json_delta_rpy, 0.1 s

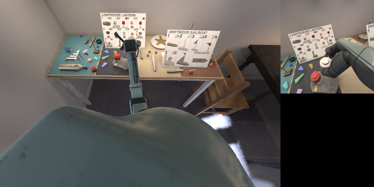R 612 525 219, 2 68 -73, 100 -4 -1, 44, tips 19 23 148, 31 85 150, 8 86 150, -13 51 68. Base. Head 33 63. Camera 83 35 788, 38 25 -89, 54 -84 0

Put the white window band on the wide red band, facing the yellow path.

{"arm": {"position": {"x": 2.6, "y": 2.9, "z": -15.1}, "rotation": {"roll": 0.0, "pitch": 0.1, "yaw": -0.5}, "grip": 0.25}}
